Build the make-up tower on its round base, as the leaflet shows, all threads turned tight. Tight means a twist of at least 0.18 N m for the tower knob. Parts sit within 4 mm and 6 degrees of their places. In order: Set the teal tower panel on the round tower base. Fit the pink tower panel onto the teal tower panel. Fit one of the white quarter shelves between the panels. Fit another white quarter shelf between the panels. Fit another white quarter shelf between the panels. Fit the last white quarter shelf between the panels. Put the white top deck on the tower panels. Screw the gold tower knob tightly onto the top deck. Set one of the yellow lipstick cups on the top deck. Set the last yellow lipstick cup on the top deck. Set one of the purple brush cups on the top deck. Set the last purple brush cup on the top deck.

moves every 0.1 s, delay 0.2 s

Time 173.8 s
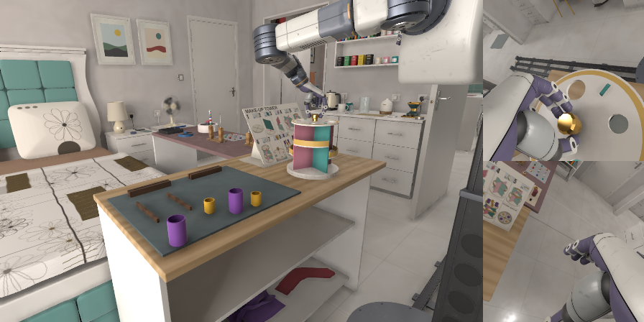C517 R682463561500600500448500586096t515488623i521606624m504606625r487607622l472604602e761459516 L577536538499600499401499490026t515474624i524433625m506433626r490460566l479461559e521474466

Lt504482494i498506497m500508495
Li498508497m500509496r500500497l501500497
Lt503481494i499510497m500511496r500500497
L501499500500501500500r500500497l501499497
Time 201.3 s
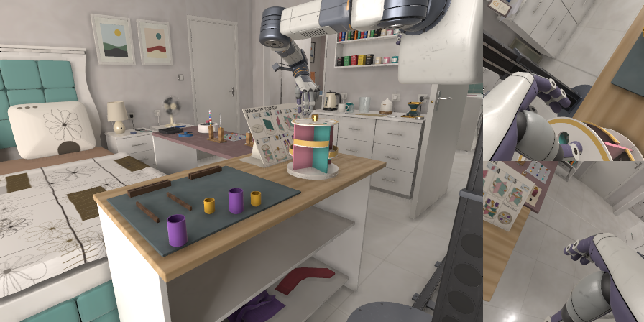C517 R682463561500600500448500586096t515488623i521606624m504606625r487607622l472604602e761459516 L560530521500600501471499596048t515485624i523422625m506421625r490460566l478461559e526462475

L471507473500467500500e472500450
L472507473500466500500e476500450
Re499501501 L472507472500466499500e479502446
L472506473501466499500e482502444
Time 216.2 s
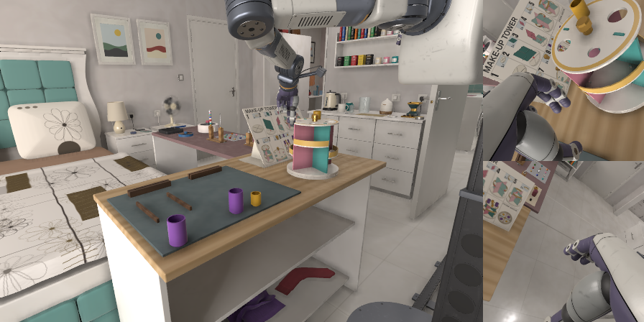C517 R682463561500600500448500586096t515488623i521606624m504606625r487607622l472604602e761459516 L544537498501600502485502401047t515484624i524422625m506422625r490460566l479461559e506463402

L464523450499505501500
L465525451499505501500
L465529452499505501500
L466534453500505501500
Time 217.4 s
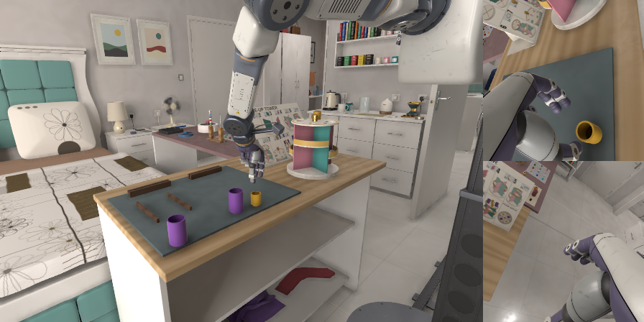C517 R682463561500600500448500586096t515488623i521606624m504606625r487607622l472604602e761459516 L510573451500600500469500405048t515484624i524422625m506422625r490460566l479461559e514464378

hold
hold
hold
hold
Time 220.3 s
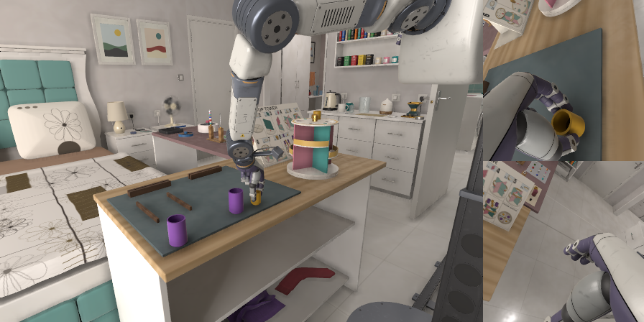C517 R682463561500600500448500586096t515488623i521606624m504606625r487607622l472604602e761459516 L510587450499600500468500405026t515474624i523433625m506433625r490460560l479460554e512472385

L500491500r500499498l500499498
hold
hold
Lr499499499l500499499
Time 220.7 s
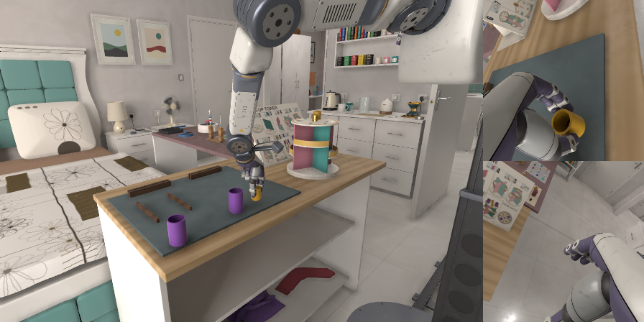C517 R682463561500600500448500586096t515488623i521606624m504606625r487607622l472604602e761459516 L510584450500600500468500405026t515474624i524433626m506433625r490459557l479459552e512470383

hold
L500498500
L501489501500501500500
L502477503500502500500
L507465508500503500500
L513457514500504500500
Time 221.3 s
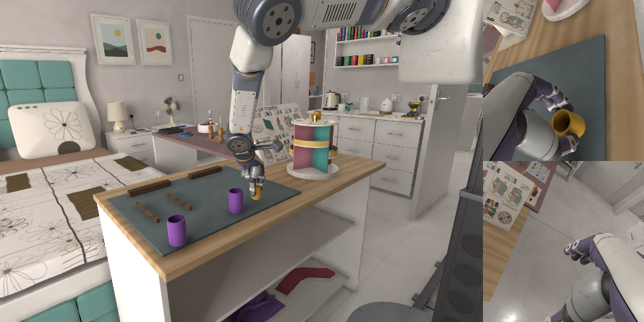C517 R682463561500600500448500586096t515488623i521606624m504606625r487607622l472604602e761459516 L510582451500600500467500405026t515474624i524433626m506433625r490458556l478458551e512469382

L520452524501505500500
L526453531500505499500
L531457538500506499500
L533462541500506500500
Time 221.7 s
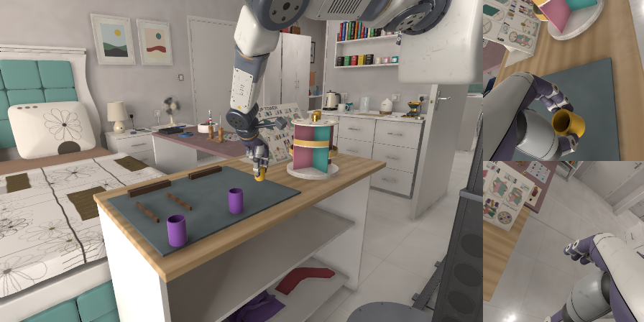C517 R682463561500600500448500586096t515488623i521606624m504606625r487607622l472604602e761459516 L515566456499600500462500407026t515474624i524433626m506433625r490458556l478458551e515463376

L536467544500505500500
L537470545500505500500
L539473546500505499500
L540475547501506499500
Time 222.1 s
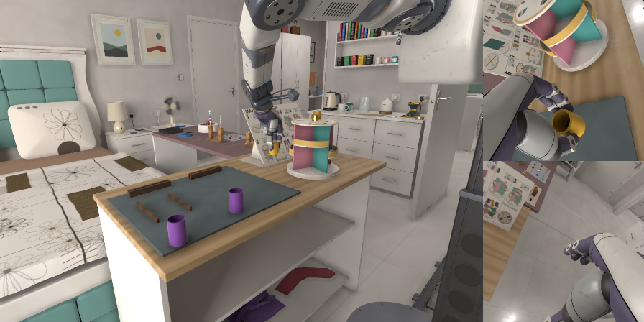C517 R682463561500600500448500586096t515488623i521606624m504606625r487607622l472604602e761459516 L528550472499600501455500411026t515474624i524433626m506433625r490458556l478458551e513463380

L540477548501505499500
L540478548501505500500
L540479548500505500500
L540481548500506500500
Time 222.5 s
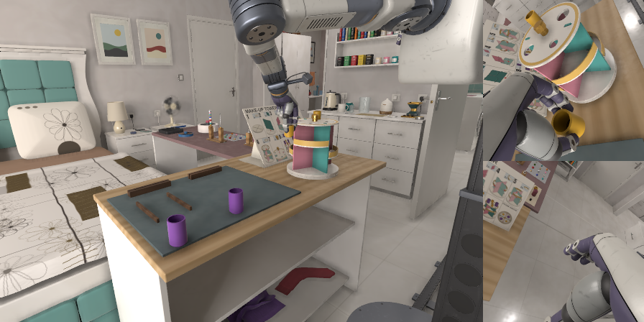C517 R682463561500600500448500586096t515488623i521606624m504606625r487607622l472604602e761459516 L544540491500600501448501414026t515474624i524433626m506433625r490458556l478458551e508468396

L539483548501506500500
L537486545501505500500
L532492539501504500500e506504552
L526500531501503500500t502484496m499508497r500499499e508504543
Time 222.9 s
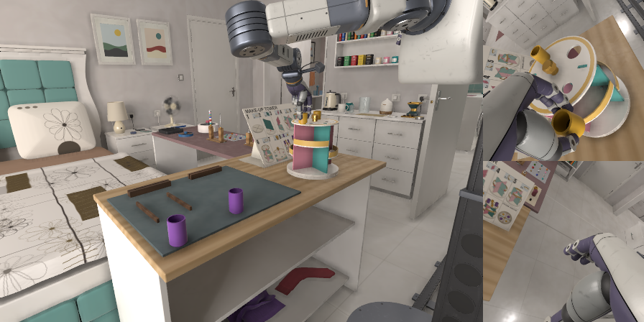C517 R682463561500600500448500586096t515488623i521606624m504606625r487607622l472604602e761459516 L560532510500600501442501419026t515474624i524433626m506433625r490458556l478458551e505473420

L516508519500502500500e506504527
L508512509
L502509503
L501504500501501500500
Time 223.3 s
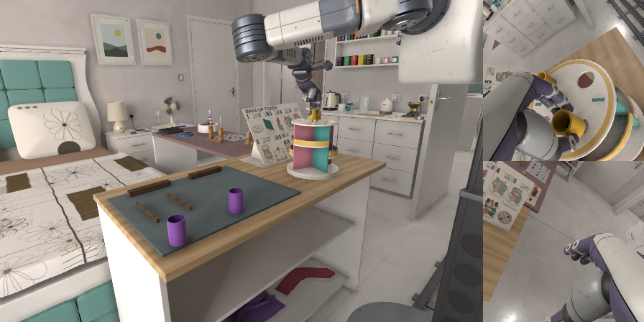C517 R683463561500600500448500586096t515488623i521606624m504606625r487607622l472604602e761459516 L571531523500600502438501422026t515474624i524433626m506433625r490457556l478458551e508475437

hold
hold
L500500500
L499501500
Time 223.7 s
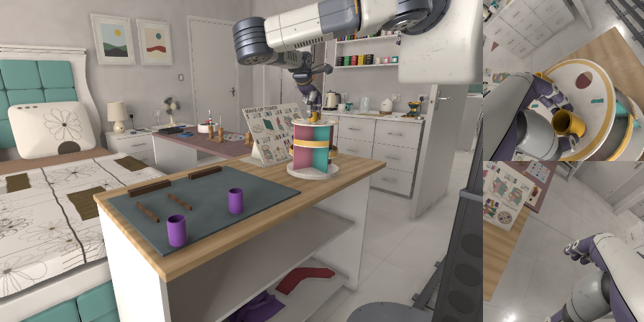C517 R682463561500600500448500586096t515488623i521606624m504606625r487607622l472604602e761459516 L571534524500600502437501422026t515474624i524433626m506433625r490457556l478458551e508476438

L499502499499500499500
L499503499498500499500
L499503499
L500504500
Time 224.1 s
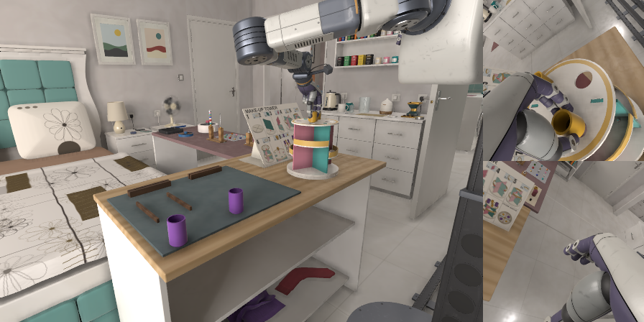C517 R682463561500600500448500586096t515488623i521606624m504606625r487607622l472604602e761459516 L571534524500600502437501422026t515474624i524433626m506433625r490457556l478458551e508476438

L500504500
L500504500
L500503500
L500503500
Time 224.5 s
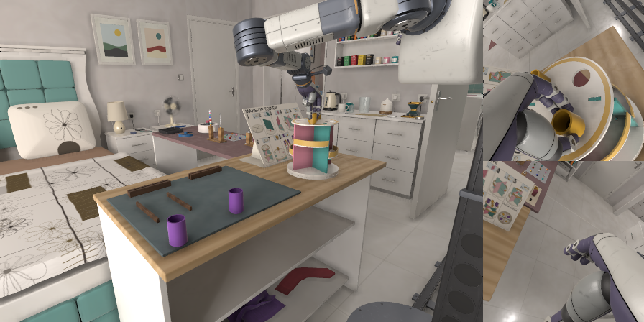C517 R682463561500600500448500586096t515488623i521606624m504606625r487607622l472604602e761459516 L571535523501600500437501422026t515474624i524433626m506433625r490457556l478458551e509477438

L500502500
hold
hold
Lt501487497i499507498m500506498
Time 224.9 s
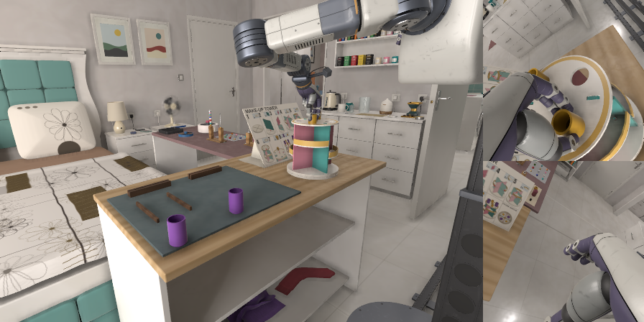C517 R682463561500600500448500586096t515488623i521606624m504606625r487607622l472604602e761459516 L571537523501600500437501422025t515474624i524433626m506433625r490457556l478458551e509477438

Lt500496499i500502499m500502499
Lt500501500i500499500m500499500
Lt500503500i500497500m500497500
Lt500505500i500495500m500495500
Lt500508500i500491500m500492500r500501504l500502504
Lt500506500i500494500r500501503l500501503
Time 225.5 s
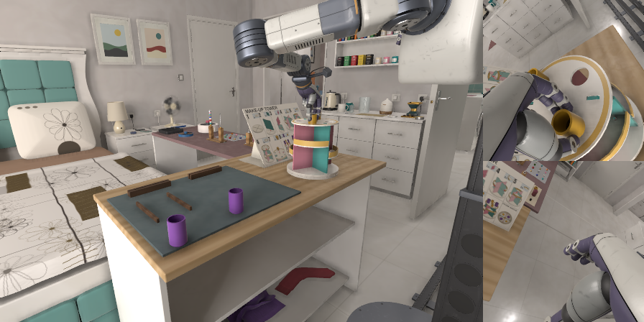C517 R682463561500600500448500586096t515488623i521606624m504606625r487607622l472604602e761459516 L571537523501600500437501422031t515477624i524431626m506431625r490457556l478458551e509477438

Lt500503500r500502506l501502506
Lm501497501r500501504l501501504
Lm501497501l500500503
L500499501r500500502l500500502
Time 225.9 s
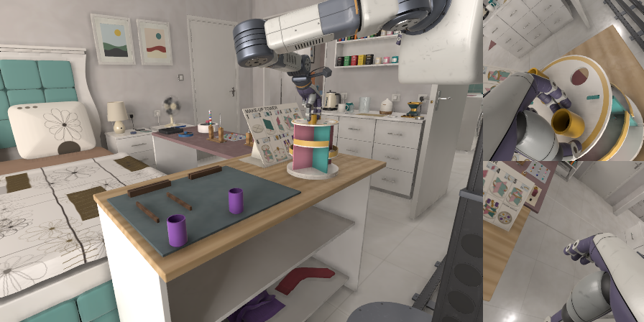C517 R682463561500600500448500586096t515488623i521606624m504606625r487607622l472604602e761459516 L571536523501600500437501422043t515483624i524424626m506425625r490459561l478461556e509477438

L501490500m500497500r500500502
L499481499t500505500i500494500m500491500r500500502
L491474490t500508500i500492500m500491500r500500502l501500501
L481475480m500494500
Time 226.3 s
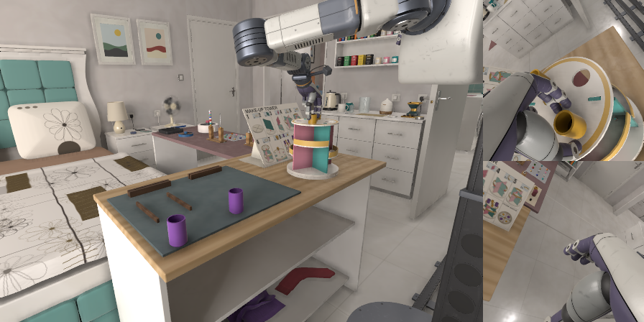C517 R682463561500600500448500586096t515488623i521606624m504606625r487607622l472604602e761459516 L571534523501600501437501422045t515483624i524424625m506422626r490459564l478461559e509477438

L469485466m500498500
L460498456
L456507451
L455511451e502489436
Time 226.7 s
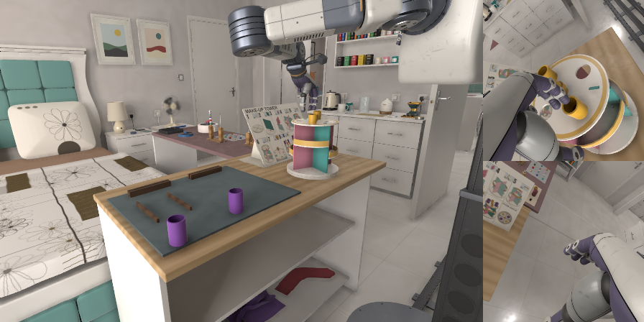C517 R683463561500600500448500586096t515488623i521606624m504606625r487607622l472604602e761459516 L562526514500600501437501422060t515491624i524416625m507415626r490459566l479461559e506472428

L456513452
L457514453
L457515452
L456515452
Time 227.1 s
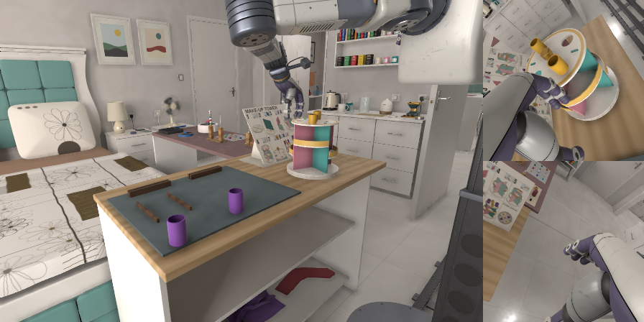C517 R682463561500600500448500586096t515488623i521606624m504606625r487607622l472604602e761459516 L544531494501600501437501422060t515491624i524416625m507415626r490459566l479461559e506468402

L456517452
L456518452
L458520453499500501500
L458522455
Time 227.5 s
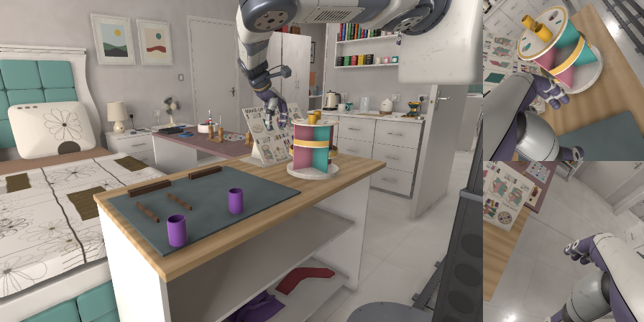C517 R682463561500600500448500586096t515488623i521606624m504606625r487607622l472604602e761459516 L526537475501600501437501422060t515491624i524416625m507415626r490459566l479461559e512464383

L458525455
L459528456
L461532457
L465536461
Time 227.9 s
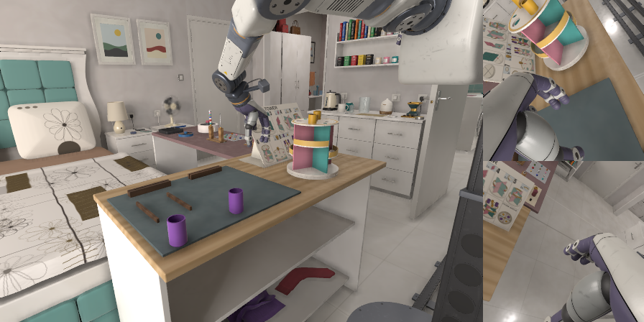C517 R683463561500600500448500586096t515488623i521606624m504606625r487607622l472604602e761459516 L509546457500600500438500422060t515491624i524416625m507415626r490459566l479461559e517460374

L472539469
L480538479
L488533488
L494526494
